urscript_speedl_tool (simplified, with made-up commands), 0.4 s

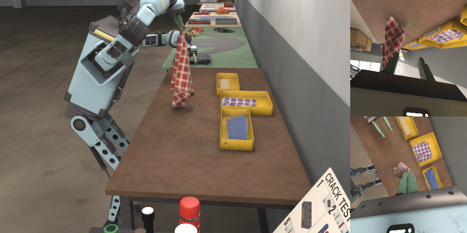R 24 242 1838, 38 87 31, 91 -28 -31, 2. L 83 493 2107, 15 50 -85, 99 -4 15, 50. Base. Camera 701, -1 37 93, 100 1 0

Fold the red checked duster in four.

right: speedl(in_tool([-0.012, 0.021, -0.007, -0.10, -0.07, 0.23]), a=5)
right: rq_move(255)
left: speedl(in_tool([-0.026, -0.006, 0.034, -0.04, -0.03, 0.60]), a=5)
left: rq_move(146)
set_base([0.000, 0.000, 0.000])
